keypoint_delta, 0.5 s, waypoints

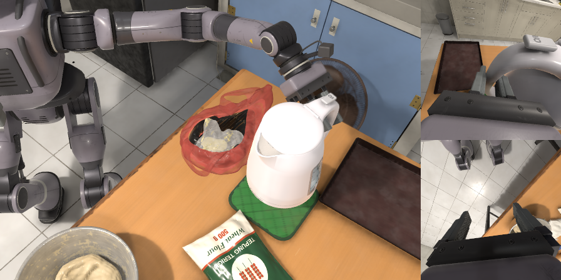R -471 624 500, 0 100 0, 99 0 11, 94. L 262 645 519, 53 49 -69, -79 -1 -62, 24. Camera 915, 1 81 59, 100 -1 0

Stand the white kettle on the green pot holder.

R499499501500501499500501499 L503499517506498503490501491
